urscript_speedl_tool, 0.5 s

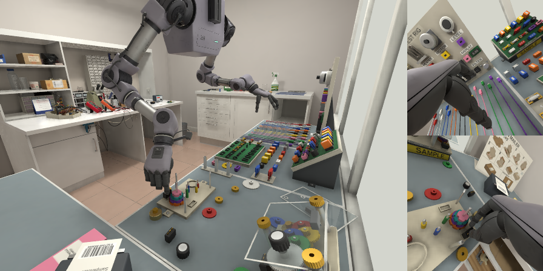R -123 342 501, 0 100 1, -8 1 -100, 0, tips 13 36 124, 21 56 126, 5 44 74, -11 40 66, -27 38 60. L 380 202 1114, 20 97 -13, -81 24 53, 96, tips 15 12 123, 26 -105 124, 5 -106 125, -16 -106 122, -40 -102 103. Base. Camera 391, 0 31 95, 100 1 0

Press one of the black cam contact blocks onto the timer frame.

speedl(in_tool([-0.009, 0.001, -0.024, 0.03, -0.02, -0.03]), a=5) # right
rq_move(233) # right
set_thumb([0.005, -0.019, 0.000]) # right
set_index([0.001, 0.017, 0.001]) # right
set_middle([0.000, 0.000, 0.000]) # right
set_ring([0.000, 0.000, 0.000]) # right
set_little([0.000, 0.000, 0.000]) # right
speedl(in_tool([0.000, 0.000, 0.000, 0.00, 0.00, 0.00]), a=5) # left
rq_move(0) # left
set_thumb([0.000, 0.000, 0.000]) # left
set_index([0.000, 0.000, 0.000]) # left
set_middle([0.000, 0.000, 0.000]) # left
set_ring([0.000, 0.000, 0.000]) # left
set_little([0.000, 0.000, 0.000]) # left
set_base([0.000, 0.000, 0.000])
